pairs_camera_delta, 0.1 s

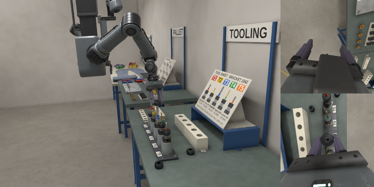R 100 46 1339, 16 97 -17, -96 12 -24, 40. L -339 -204 2242, 5 97 25, 97 1 -26, 94. Base. Camera 1446, -5 -97 -25

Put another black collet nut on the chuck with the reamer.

R: position x=+1 y=+12 z=+3 grip=-40 | L: position x=+0 y=+0 z=+0
